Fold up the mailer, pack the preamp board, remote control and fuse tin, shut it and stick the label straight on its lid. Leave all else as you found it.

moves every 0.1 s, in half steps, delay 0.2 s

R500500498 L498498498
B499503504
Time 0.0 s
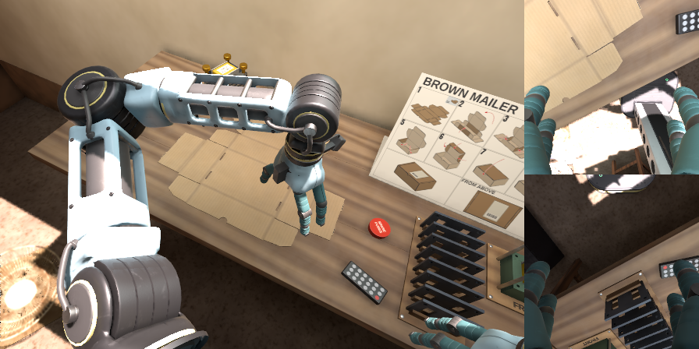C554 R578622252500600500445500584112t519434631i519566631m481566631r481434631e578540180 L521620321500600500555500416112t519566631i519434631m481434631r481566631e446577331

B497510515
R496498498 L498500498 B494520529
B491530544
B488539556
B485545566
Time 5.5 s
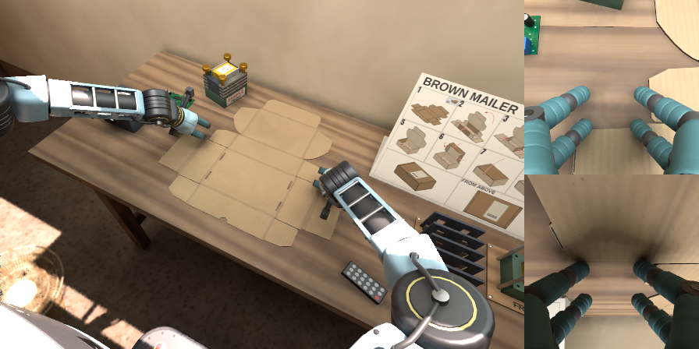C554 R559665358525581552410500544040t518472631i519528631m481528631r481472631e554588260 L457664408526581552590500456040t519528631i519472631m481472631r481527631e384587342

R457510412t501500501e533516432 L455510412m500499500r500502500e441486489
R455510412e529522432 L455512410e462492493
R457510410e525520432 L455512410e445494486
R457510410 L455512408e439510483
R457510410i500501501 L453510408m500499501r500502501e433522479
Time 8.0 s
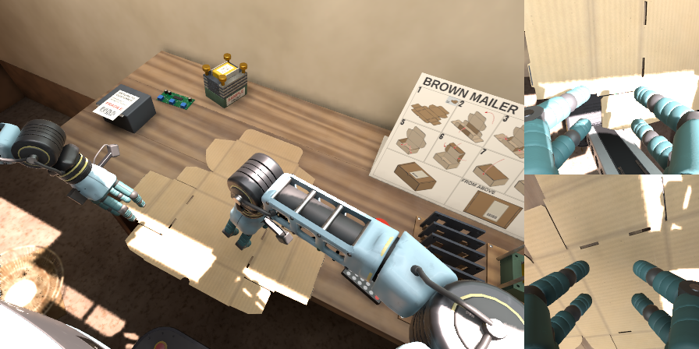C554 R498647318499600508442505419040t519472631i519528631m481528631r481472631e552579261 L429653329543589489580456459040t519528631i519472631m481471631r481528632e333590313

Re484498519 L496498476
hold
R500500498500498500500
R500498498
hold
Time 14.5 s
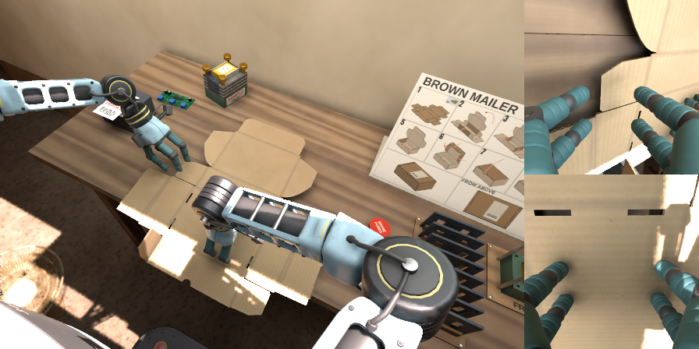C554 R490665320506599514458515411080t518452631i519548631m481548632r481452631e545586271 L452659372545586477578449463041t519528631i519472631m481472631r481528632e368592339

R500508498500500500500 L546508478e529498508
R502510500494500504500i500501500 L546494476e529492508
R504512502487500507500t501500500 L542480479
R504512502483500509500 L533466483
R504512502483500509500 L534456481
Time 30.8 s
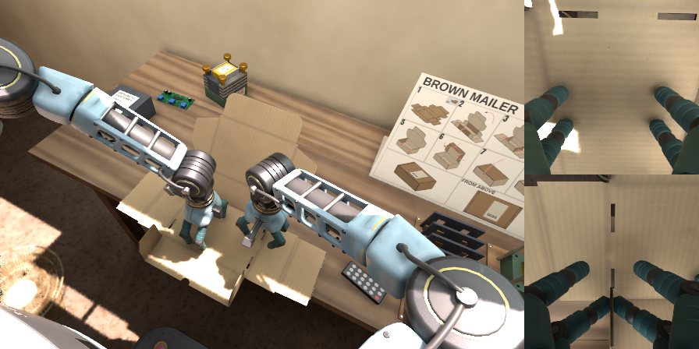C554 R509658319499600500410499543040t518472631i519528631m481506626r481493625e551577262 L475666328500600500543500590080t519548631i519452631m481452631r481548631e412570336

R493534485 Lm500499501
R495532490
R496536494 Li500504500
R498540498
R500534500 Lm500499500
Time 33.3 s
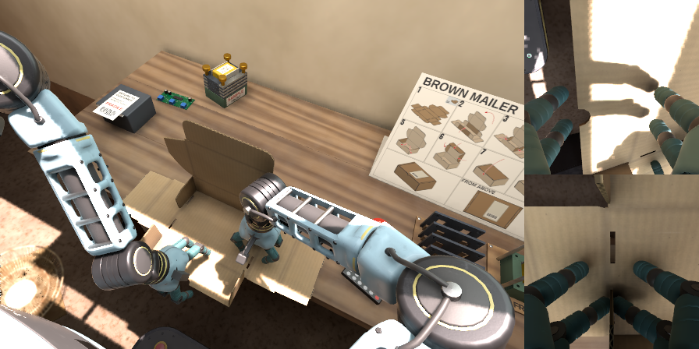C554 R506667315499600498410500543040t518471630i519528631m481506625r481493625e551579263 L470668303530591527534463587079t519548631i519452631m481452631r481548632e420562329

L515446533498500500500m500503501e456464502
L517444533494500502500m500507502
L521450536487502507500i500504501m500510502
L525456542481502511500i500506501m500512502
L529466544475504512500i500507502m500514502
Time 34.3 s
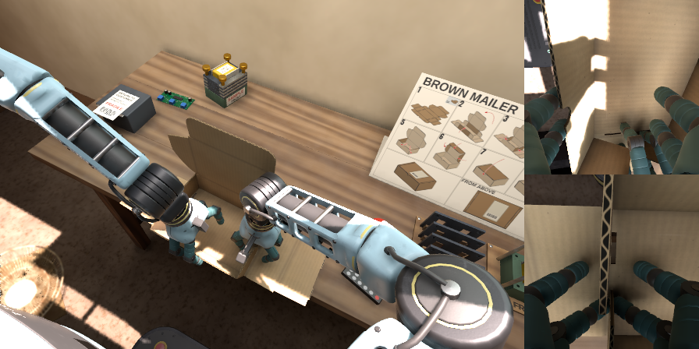C554 R507667315499600498410500543040t519472630i519528631m481506625r481493625e551579263 L476654317520598504541488590078t519548631i519454631m481452631r481548632e404560334

L497542514471504540500
L493548509472502544500i500501500
L494546506479502536500i500498500m500507500
L496544504i500497500m500505500
R500512498494498504500 L498534502m500503501
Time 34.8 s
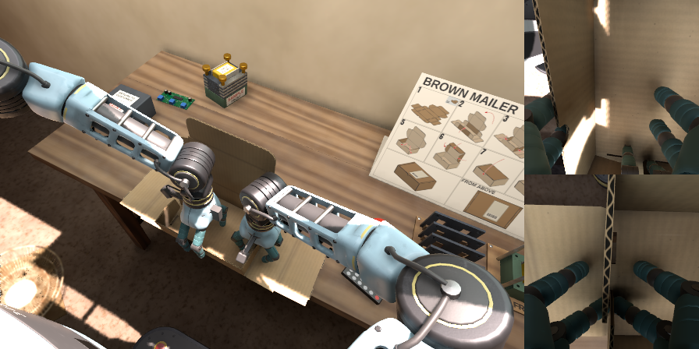C554 R507667315499600498410500543040t519472630i519528631m481506625r481493625e551579263 L475661320495599484542517589076t519548631i519456632m481457631r481548632e411572337

R500502498481498509500 L500522502i500498500m500502501
R500494498477500512500 Lt500501500m500501501r500501500
R500494498481500511500 Lm500500501
Lt500503500m500499500r500502500
R498500496 Lr500503500
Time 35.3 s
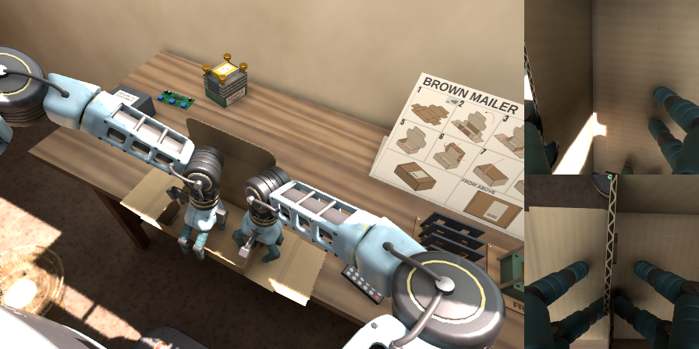C554 R507666315494599488410500543041t519472631i519528631m481506625r481493625e550580264 L475664320492598483542518589077t519546631i519453632m481456632r481546631e412574337

Lt500504500m500499500r500504500
hold
Rt500508500i500491500 Lt500505500r500505500
Rt500519499i500487499
Rt500522496i500482495 L498512500494500504500t500506500m500501500r500506500
Rt500522494i500483494 Lm500501500
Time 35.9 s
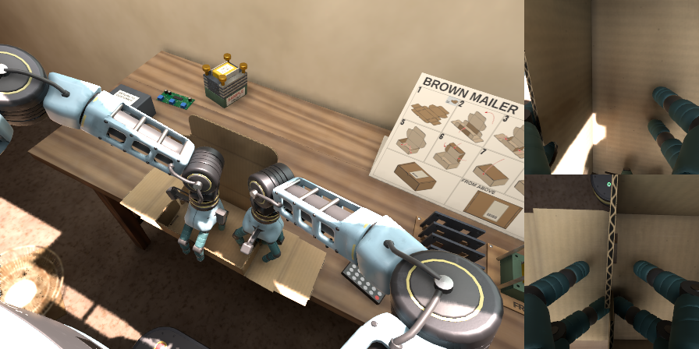C554 R507665315493599487410499543033t519476631i519525631m481506625r481493625e550580264 L475664320492598484542518589077t519546631i519453632m481453631r481546631e413574337

Rt500517494i500483493 Lt500506500m500500499r500506500
Rt500512496i500484492
Rt500517492i500484492 Lt500506500r500506500
Rt500521489 Li500499499m500501500
Lt500507500r500507500
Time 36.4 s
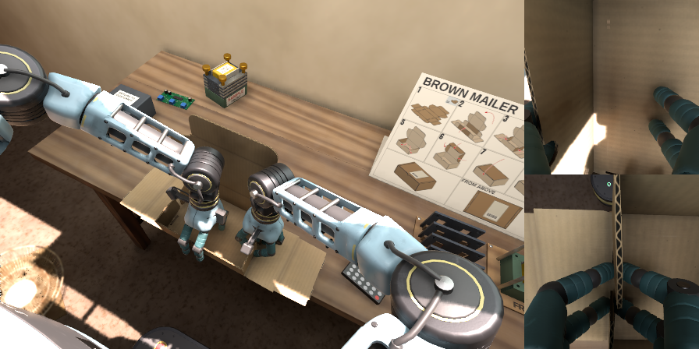C554 R507665315493599487410499543000t519497628i519511627m481506625r481493625e550580264 L475664320492598484542518589078t519547631i519453632m481452631r481547631e413574337

Rt500506496 Lm500500501
Rt500507494i500480491 Lt500507499r500507499
Lt500507499r500507499
Ri500483492 Lr500508499
L500514502t500507499
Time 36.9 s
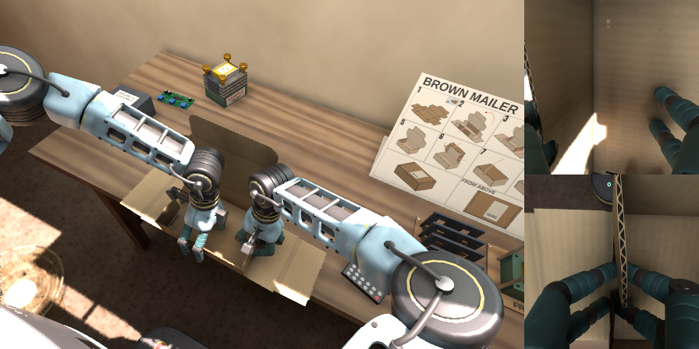C554 R507665315493599487410499543000t518498628i519512628m481506625r481493625e550580264 L475664320492598483542518589079t519547631i519452631m481451631r481547631e413574337

Rt500509494 Lt500508499m500502500
R496504496500500498500 L500514500
R494506494504498498500 L498514496496498502500
R495508492506498496500 L497514492496496502500r500508499
R493510487508496497500 L495514488r500508499
R493514485510496495500 L493512485494494504500
R493516485513498493500 L493512485t500504500m500499500
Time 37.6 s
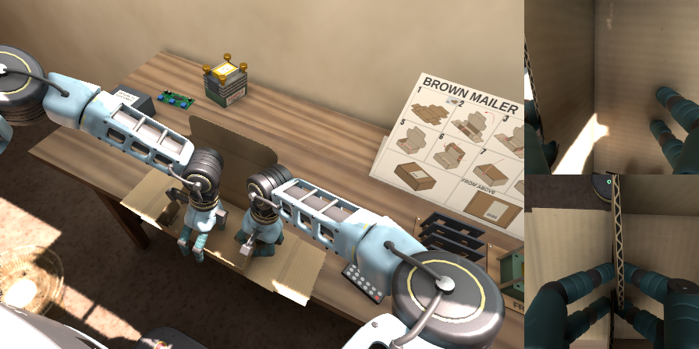C554 R507666315495599490410499543000t518498627i519511627m481506625r481493625e551580264 L475664319493598484541518590082t519550631i519452631m481452631r481548631e412573337

R493518487515500493500 Lr500505500
R495520490517502491500 L494512494t500499501i500502501m500501500r500500501
R497522492517502491500 L494504494t500490502i500510501m500510501r500488502
R497524492517502491500 L495488492t500483502i500520500m500520500r500477501
R496524494513502493500 L493460489t500475501i500529497m500529497r500466498
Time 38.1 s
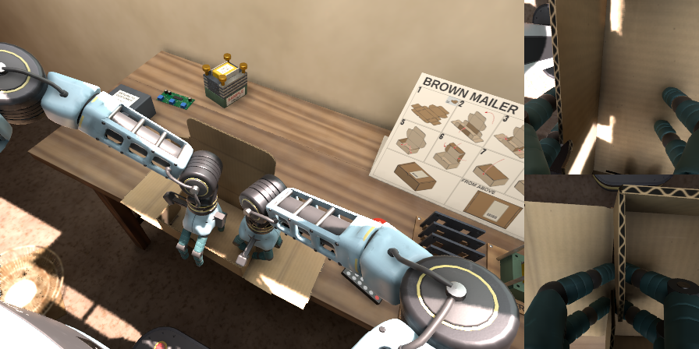C554 R506667314499600501410499543000t518498627i519511627m481506625r481493625e552578262 L475664317493598484539518590086t518555630i519453631m481453631r481552630e412573337

L495424490t500481498i500520497m500520497r500475497
L492396495t500509499i500483500m500483500r500514500
L488384503r500523501
L486400505m500477501e467452489
L490436503
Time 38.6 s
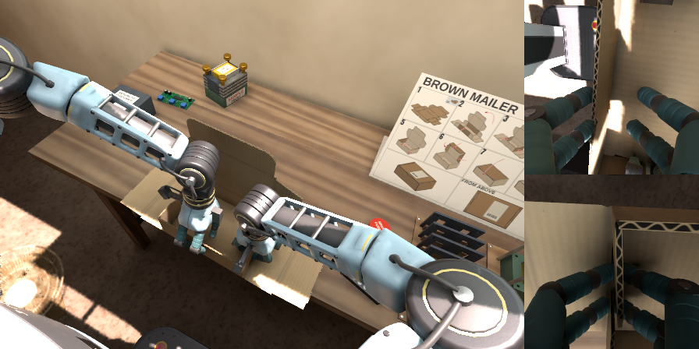C554 R506667314502600507410499543000t518498626i519511626m481506625r481493625e552578261 L473652316492598481539520590055t518539631i519468631m481468631r481532631e408566336

hold
hold
hold
Lr500501500
hold
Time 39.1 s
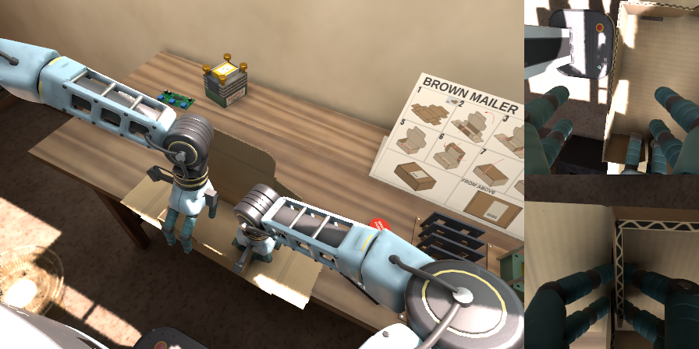C554 R506667314502600507410499543000t518498626i519511626m481506625r481493625e552578261 L472642316492598481538521590080t518548631i519452631m481452631r481547631e405562335

hold
L500500502
L500500504
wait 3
L466510495500502500500
L434520493500506500500
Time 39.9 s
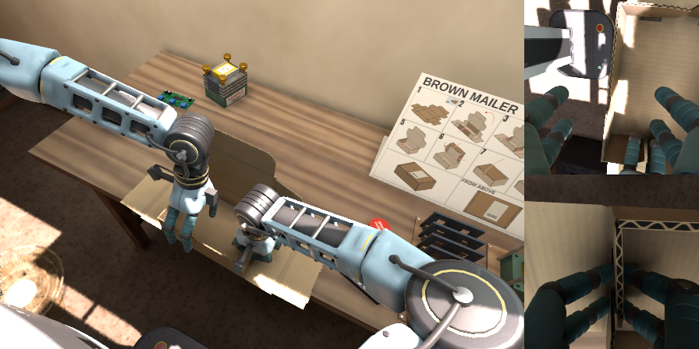C554 R506667314502600507410499543000t518498626i519511626m481506625r481493625e552578261 L472642317492598481538521590080t518548631i519452631m481452631r481548631e405562335

L415540489500508500500
L419558490500508500500
L443578489
L463590489
L479584488
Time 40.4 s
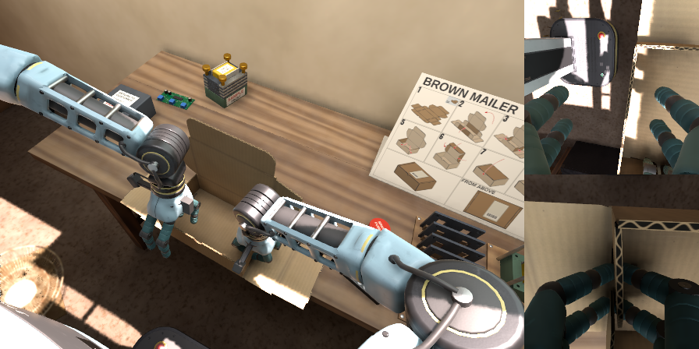C554 R506667314502600507410499543000t518498626i519511626m481506625r481493625e552578261 L458651315491598482542520588080t518548631i519452631m481452631r481548631e395564337

L485568485
L487540483
L488520479
L490506479
L489502481
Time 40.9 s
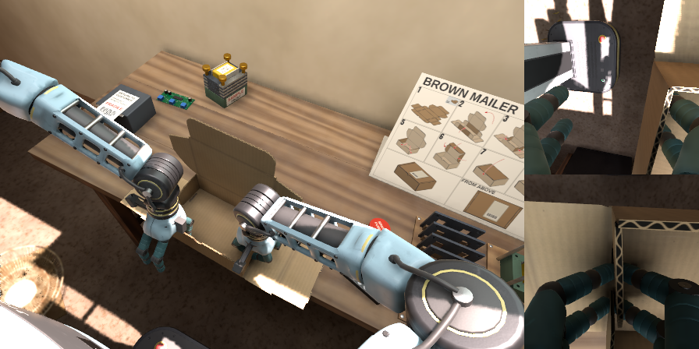C554 R506667314502600507410499543000t518498626i519511626m481506625r481493625e552578261 L455663312491598481543521588080t518548631i519452631m481452631r481548631e397569339

L491500483
L493502487t500498500
hold
Lr500498500
L498500498t500497501r500497500
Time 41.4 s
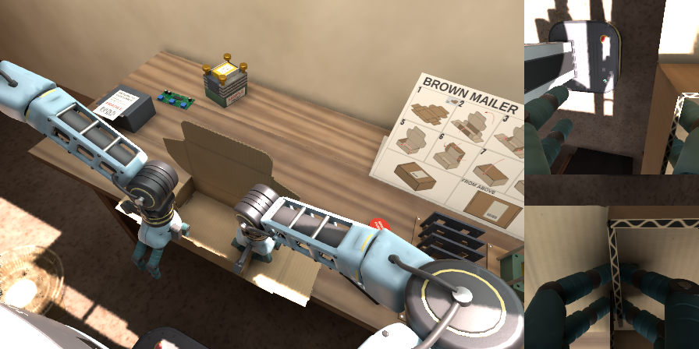C554 R506667314502600507410499543000t518498626i519511626m481506625r481493625e552578261 L454663309491598482543520588081t518549631i519452631m481452631r481550631e397568339

hold
hold
Lt501497500r500497500
L502496504t501500500i500512500m500511500r500499500
L507488513
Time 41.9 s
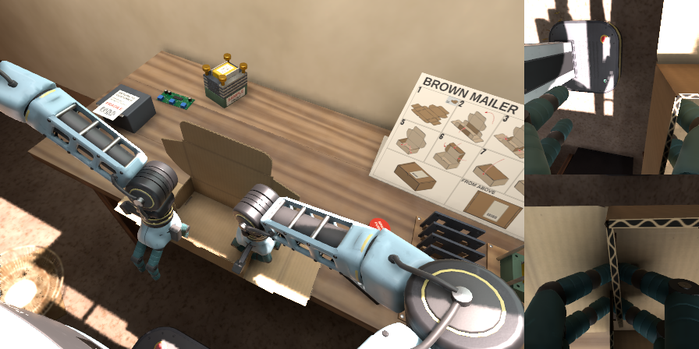C554 R506667314502600507410499543000t518498626i519511626m481506625r481493625e552578261 L453663309491598482543520588080t518549631i519452631m481452631r481549631e397568339

L510464523t500501500i500511500m500511500
L516434529t499494500i500507499r500490500
L512408531t499478499i500525495m500525495r500468497
L507394535t500491500i500503500m500504500r500490500e467458485
L482404547501498490500t500495500r500495500
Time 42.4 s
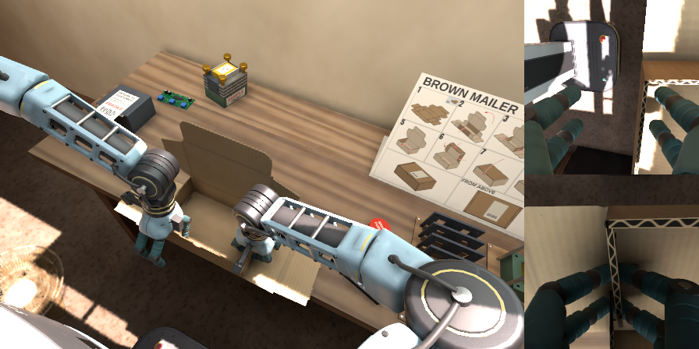C554 R506667314502600507410499543000t518498626i519511626m481506625r481493625e552578261 L455655313491598482543520588056t518541631i519469630m481467631r481539631e394566338

L445434566500496470500t500499500r500504501
L409470579493482457500
L391500586481462456500
L390522577463440467500e311610451
L398538566445424482500e352614446
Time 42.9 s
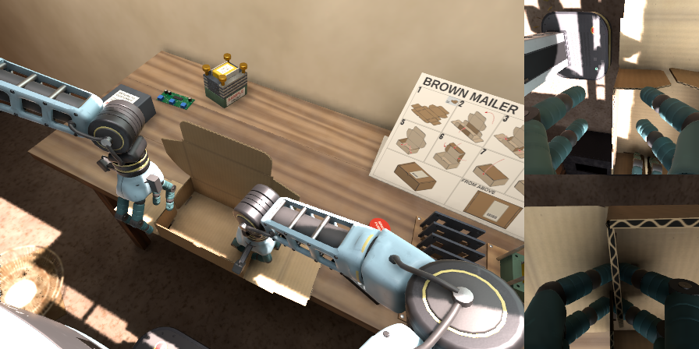C554 R506667314502600507410499543000t518498626i519511626m481506625r481493625e552578261 L445642326512597479538515591050t518534631i519467631m481467631r481534631e365567334

L405548557432414493500e392602447
L410552551426408496500e418582445
L410554541426406496500e427566440
L409556529429404490500
L409558515433404485500
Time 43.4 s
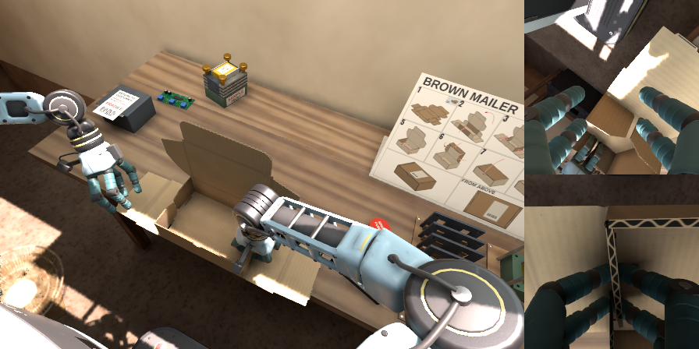C554 R506667314502600507410499543000t518498626i519511626m481506625r481493625e552578261 L426650338542579455488554583050t518533631i519467631m481467631r481534631e341586322

L406560501435402479500
L414574495442406477500
L428594496448412478500e468514445
L452616502459428483500
L477634510473450490500e534518551
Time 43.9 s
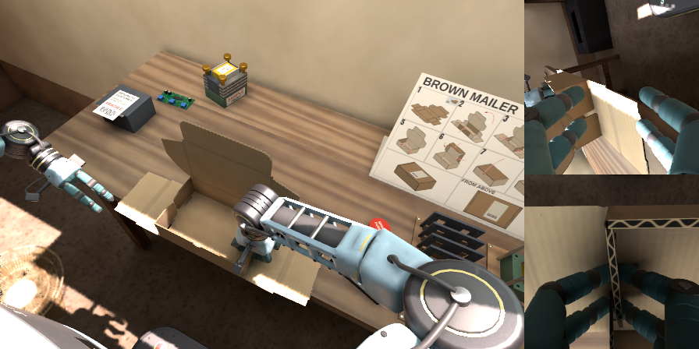C554 R506667314502600507410499543000t518498626i519511626m481506625r481493625e552578261 L408663339580550467459586530050t518533631i519467631m481467631r481534631e329594304

Re500512504 L511618507486470495500e543530564
L545574494494486500500
L557510484498500500500
L549448486500514502500
L535406491502526502500
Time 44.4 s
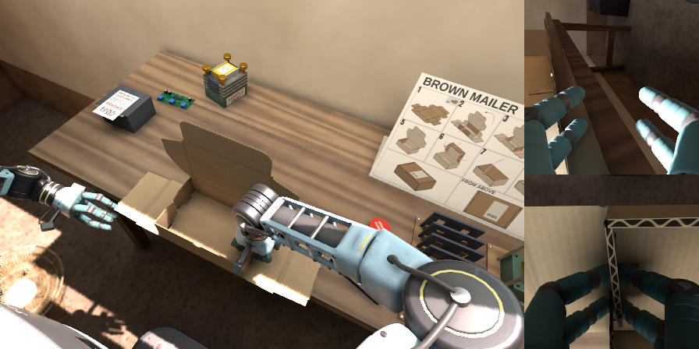C554 R506667314502600507410499543000t518498626i519511626m481506625r481493625e552578261 L410682340589542480459591509050t518533631i519467631m481467631r481534631e334598313

L537386491502534500500
L547386486502532500500
L562392477500526500500
L575404468500518502500
L584418458
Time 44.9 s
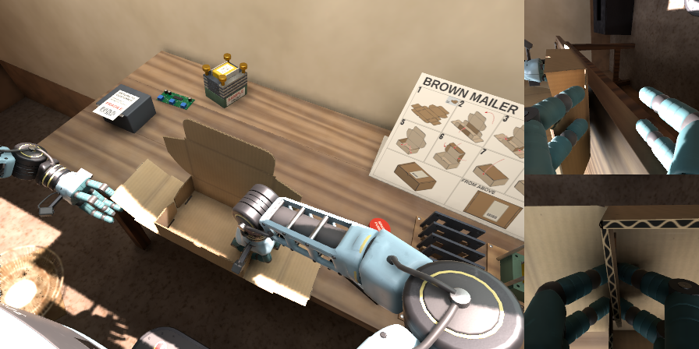C554 R506667314503600507410499543000t518497626i519510626m481506625r481493625e552578261 L419662337583543465461591517050t518533631i519467631m481468631r481534631e331595310

L592432453502506504500m500498500
L596446451504502506500
L594462453505502508500m500497500
L586478457507500513500
L573492462511500519500m500496500
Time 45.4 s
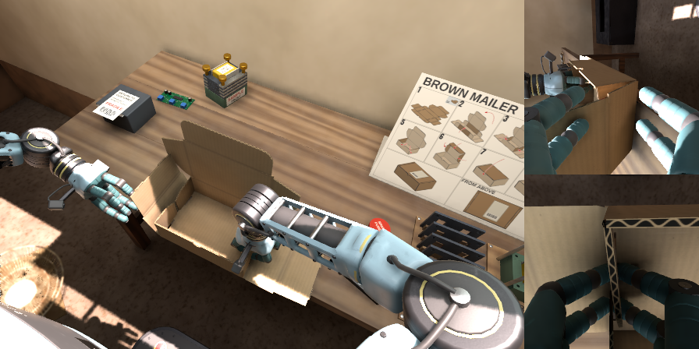C554 R506667314502600507410499543000t518497626i519511626m481506625r481493625e552578261 L437649328580546461458589520050t518533631i519467631m481469631r481534631e333594312

L563504467516500531500
L551516470522500546500m500496500
L542524477531502563500
L531532484538500573500m500497500e596454582
L525536492540500575500e618442586
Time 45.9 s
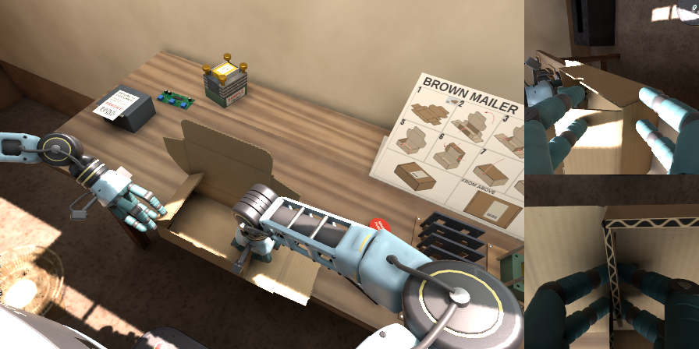C554 R506667314503600507410499543000t518497626i519511626m481506625r481493625e552578261 L448650322565568467439573529050t518533631i519467631m481466631r481534631e341592322

L518540495540498573500e636442579
L514542497538498571500m500500501
L515540493535500565500m500501501e638498557
Re498506506 L512534495528502552500m500502501e601586536
L510528495523502540500m500503501e567674509
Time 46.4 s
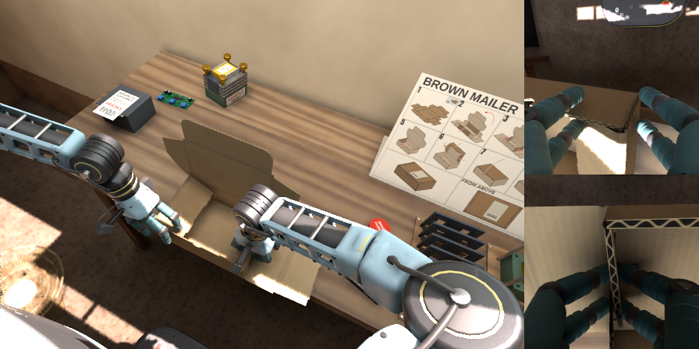C554 R506667314503600507410499543000t518497626i519511626m481506625r481493625e552578261 L451658321523597488413526542050t518533631i519467631m481463631r481533631e367583338

L502524500516498527500m500503501e535688487
L498516504509496517500m500503501r500499500e520636479
Lm500503500r500498499
L498506502502498504500m500503500r500499500
L498504502m500503500
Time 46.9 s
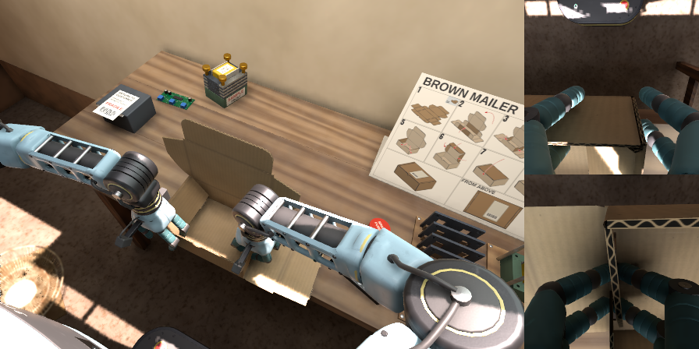C554 R506667314502600507410499543000t518497626i519511626m481506625r481493625e552578261 L452662321504600498410504544050t518533631i519467631m481465632r481534631e376610338

Lm500503500
Lm500503499
hold
Lm500504499
L490508505502504502500
L477518514504510506500
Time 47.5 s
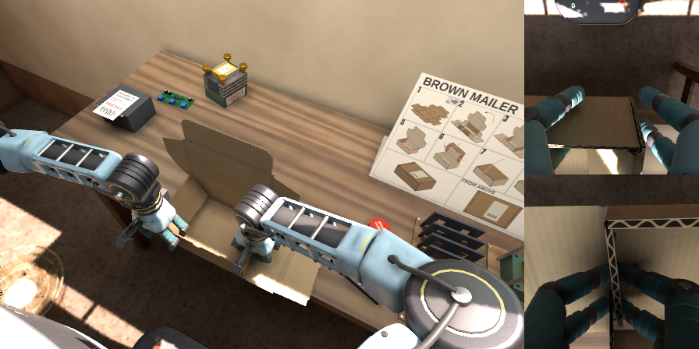C554 R506667314502600507410499543000t518497626i519511626m481506625r481493625e552578261 L452662321503600499410504544050t518533631i519467631m481466631r481533631e376611338

L468522520504518506500
L468520524502522506500
L472510520502518502500
L479504514
L483498509m500504500
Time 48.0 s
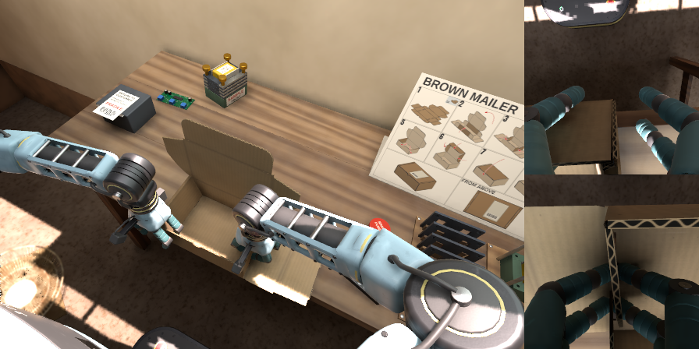C554 R506667314502600507410499543000t518497626i519511626m481506625r481493625e552578261 L447665324500600500415500553050t518533631i519467631m481467631r481533631e371610337

L487496507
L490494505
L492494505
L494494504
L494496504m500505499
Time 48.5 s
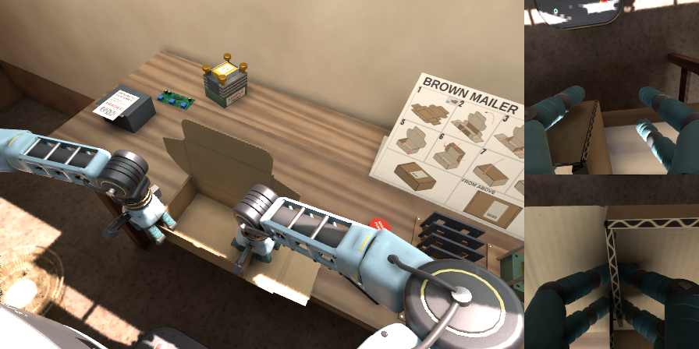C554 R506667314502600507410499543000t518497626i519511626m481506625r481493625e552578261 L444665326500600500416500555050t518533631i519467631m481466631r481533631e368609336

L496496502
L496496502
L496496502
L494496504
L494496504
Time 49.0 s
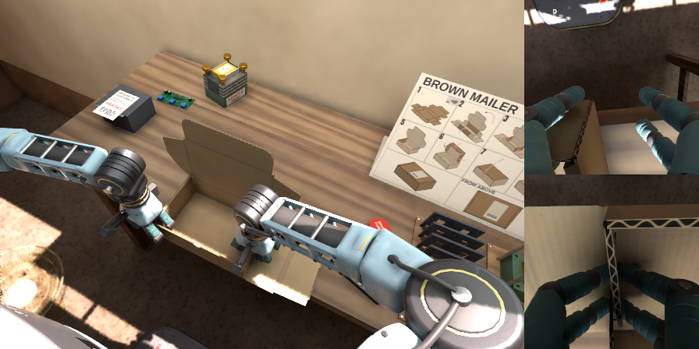C554 R506667314502600507410499543000t518497626i519511626m481506625r481493625e552578261 L443664326500600500416500555050t518533631i519467631m481466631r481533631e367608336

L494494504m500505499
hold
L496496502m500508499
hold
Lm500510499
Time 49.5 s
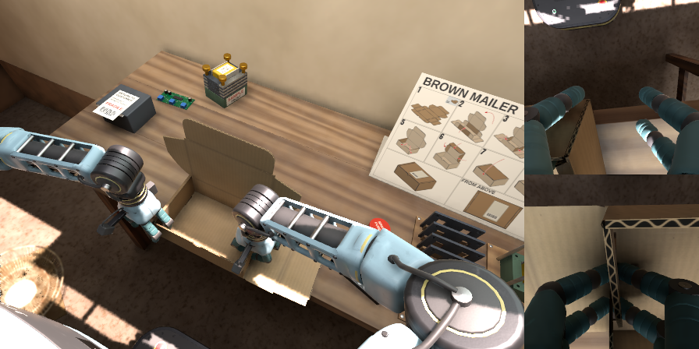C554 R506667314502600508410499543000t518497626i519511626m481506625r481493625e552578261 L442663327500600500416500555050t518533631i519467631m481463631r481533631e366608336

Lm500511499
hold
Lm500512499
Lm500513499
hold
L498504500m500514498
L498506500m500515498
L498508500
L502506498m500515497
L506506496m500516497
L513506493
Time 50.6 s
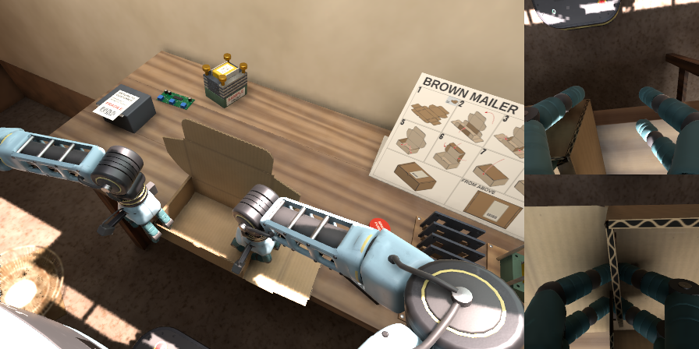C554 R506667314502600508410499543000t518498626i519511626m481506625r481493625e552578261 L442664327500600500416500555050t518533631i519467631m481465632r481533631e366608336

L517506491
L519504491
L515502493
Lm500504499
Lm500501500
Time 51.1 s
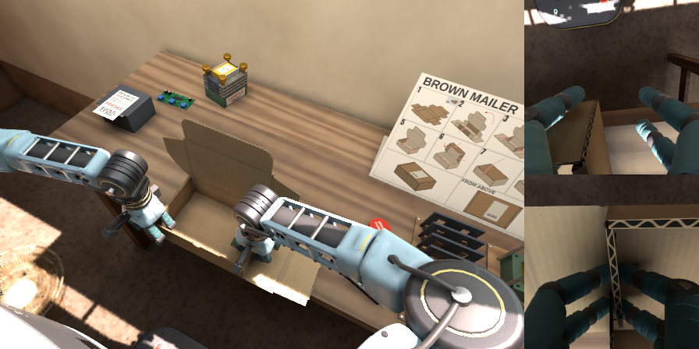C554 R506667314502600507410499543000t518497626i519511626m481506625r481493625e552578261 L445665325500600500416500555050t518533631i519467631m481476630r481533631e370610336

Lm500498501
Lm500497501
Lm500496501
Lm500495501
Lm500495501
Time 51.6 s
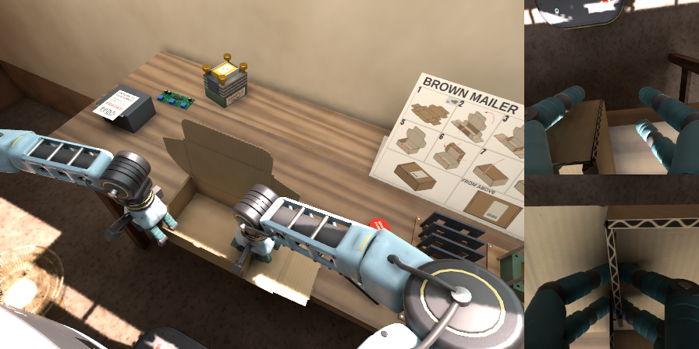C554 R506667314502600507410499543000t518497626i519511626m481506625r481493625e552578261 L445665325500600500416500555050t518533631i519467631m481474630r481533631e370610337

Lm500496500
hold
Lm500499500
hold
Lt500501500i500499500m500499500r500501500
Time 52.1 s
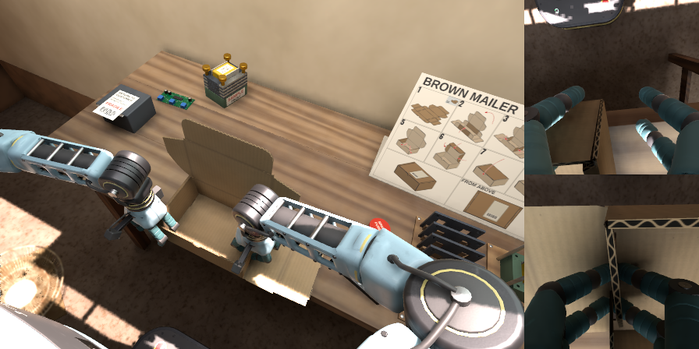C554 R506667314502600507410499543000t518497626i519511626m481506625r481493625e552578261 L445665325500600500416500555050t518533631i519467631m481466631r481533631e370610337

L502474500t500503500i500497500m500497500r500503500
L506432502500496502500m500497500
L507400509500506496500
L507390517503524490500
L504412522506554480500
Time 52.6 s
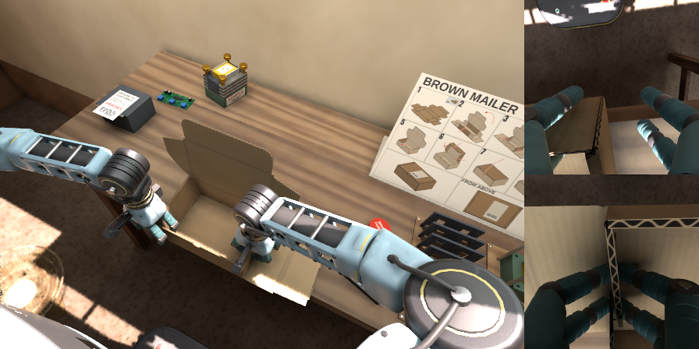C554 R506667314502600507410499543000t518497626i519511626m481506625r481493625e552578261 L446659325500600500416500554055t518536631i519465631m481462631r481535631e371607338

L504444526509580469500m500501500
L506474529511600461500m500502500
L506492529512608455500
L506500529514610455500e421490462
L506506529514610453500
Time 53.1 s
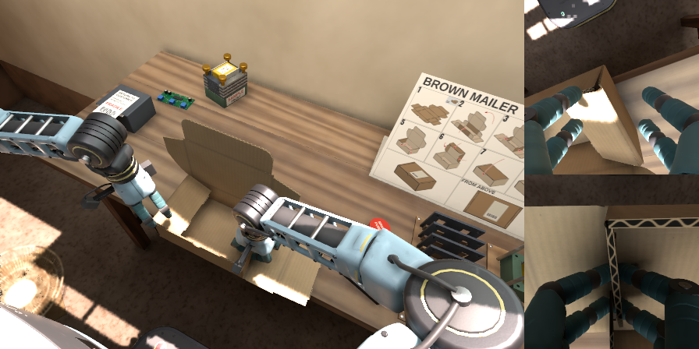C554 R506667314502600507410499543000t518497626i519511626m481506625r481493625e552578261 L447645330519598501450509586056t518536631i519464631m481463631r481536631e360602334

L508512529514610453500
L508518529512610451500
L506522523511588461500
L505524514508554475500
L504526504
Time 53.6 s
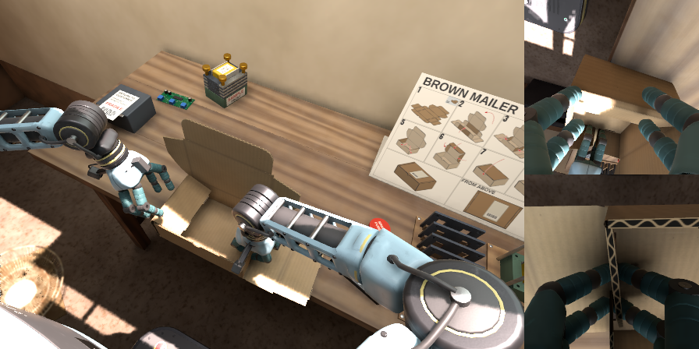C554 R506667314502600507410499543000t518497626i519511626m481506625r481493625e552578261 L449647335544588482528505596056t518536631i519464631m481464631r481536631e350603328

L502526500
L502524498502500504500
L502522498505500512500
L504522498510500521500
L502520498516500531500
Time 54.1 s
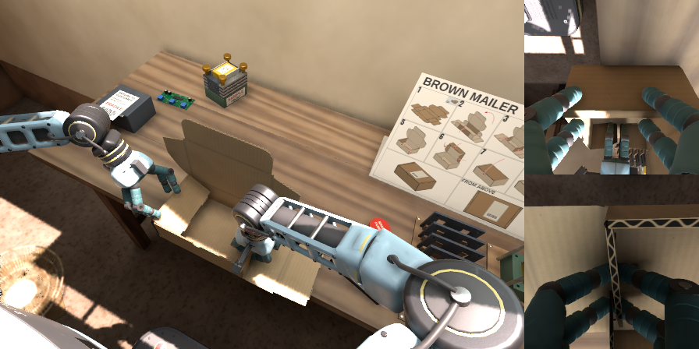C554 R506667314502600507410499543000t518498626i519511626m481506625r481493625e552578261 L449651336547585478543500590056t518536631i519464631m481464631r481536631e350604328

L502520500517498537500
L502518500519498542500r500499500
L500518502517498535500m500499501
hold
L494504504505500512500m500499502
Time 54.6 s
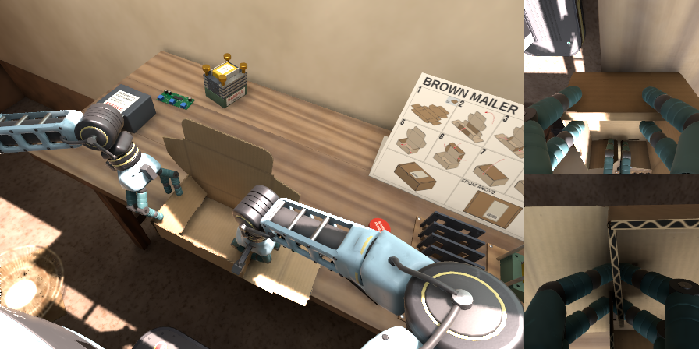C554 R506667314502600508410498544000t518498626i519511626m481506625r481493625e552578261 L451651336530595486543500590056t518536631i519464631m481464630r481537630e360604334

L492484503500500502500r500499501
L510462501498500498500
L541440493r500499501
L578440478504500506500
L607458466510500521500m500501499
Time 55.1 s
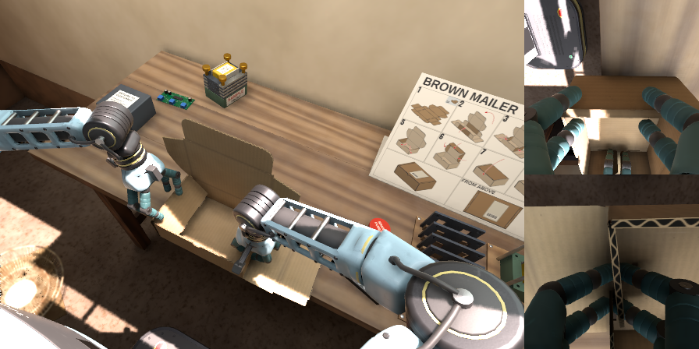C554 R506667314502600507410499543000t518498626i519511626m481506625r481493625e552578261 L451648336525596488543500590056t518536631i519464631m481463632r481536631e363603336

L619482461517500533500r500501500
L622498458521500540500e695470516
L603528466519500534500e667480497
L572564478514500523500
L539598491
